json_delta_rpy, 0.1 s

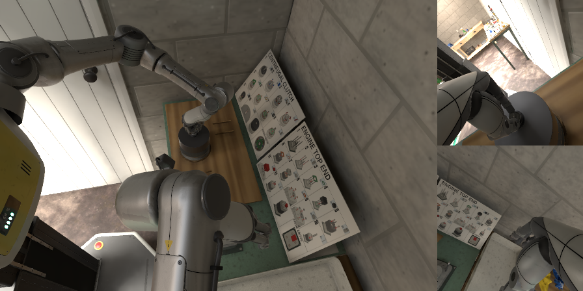R 554 -96 502, 0 0 -100, 100 0 0, 104, tips 9 -10 133, 25 112 135, 7 113 135, -11 113 131. L 476 446 142, 0 0 -100, 99 14 0, 3, tips 16 -37 134, 17 -64 135, 7 -48 67, -11 -46 60. Base. Camera 511 -262 1041, 6 57 -82, 100 -7 2

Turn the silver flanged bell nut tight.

{"left": {"rotation": {"roll": 0.1, "pitch": -0.1, "yaw": 0.5}, "grip": 0.00, "thumb": {"thumb_x": -0.1, "thumb_y": 5.5, "thumb_z": 1.3}, "index": {"index_x": -0.9, "index_y": -3.5, "index_z": 1.8}}}
